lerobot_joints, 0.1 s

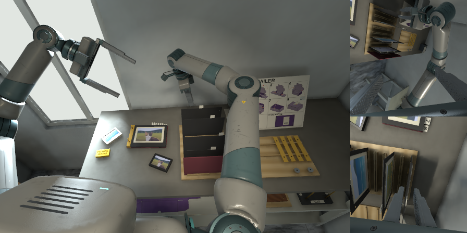R joints 99 26 -100 66 92 -98 -45, 736 -272 218, -6 -23 -97, 99 -11 -4, 23. L joints 95 28 -60 81 132 -82 -103, 596 -2 513, -25 -80 -54, 35 -60 72, 126. Torso joints 732. Base. Camera 19 -142 907, 67 -3 -74, -12 -99 -6
{"right_j1.pos": 98.8, "right_j2.pos": 26.3, "right_j3.pos": -100.1, "right_j4.pos": 66.4, "right_j5.pos": 91.6, "right_j6.pos": -98.4, "right_j7.pos": -45.4, "right_grip.pos": 18, "left_j1.pos": 95.1, "left_j2.pos": 28.1, "left_j3.pos": -60.5, "left_j4.pos": 81.0, "left_j5.pos": 132.2, "left_j6.pos": -82.2, "left_j7.pos": -102.8, "left_grip.pos": 98, "t1.pos": 732.3, "forward.pos": 0.0, "left.pos": 0.0, "turn_left.pos": 0.0}

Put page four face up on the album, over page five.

{"right_j1.pos": 98.3, "right_j2.pos": 26.5, "right_j3.pos": -100.2, "right_j4.pos": 66.7, "right_j5.pos": 91.4, "right_j6.pos": -97.9, "right_j7.pos": -45.3, "right_grip.pos": 18, "left_j1.pos": 95.1, "left_j2.pos": 28.1, "left_j3.pos": -60.5, "left_j4.pos": 81.0, "left_j5.pos": 132.2, "left_j6.pos": -82.2, "left_j7.pos": -102.8, "left_grip.pos": 98, "t1.pos": 732.2, "forward.pos": -0.1, "left.pos": -0.1, "turn_left.pos": 0.0}
